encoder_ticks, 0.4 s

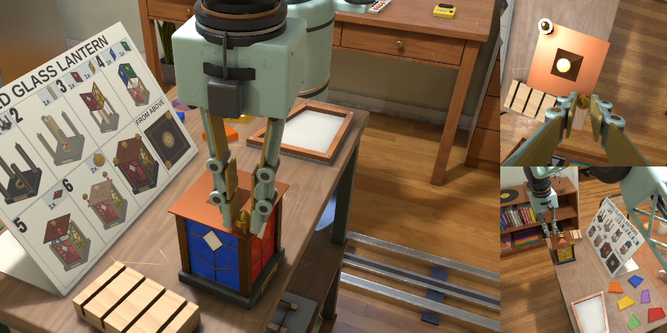R joints -19 51 68 0 62 -169, 947 307 1048, 0 0 -100, -13 99 0, 23. Torso joints 164. Camera 1380 516 1472, -73 -34 -60, -41 91 -1
1837,2625,2817,2046,2749,128,23,164

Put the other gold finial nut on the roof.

1836,2628,2820,2045,2742,128,0,164
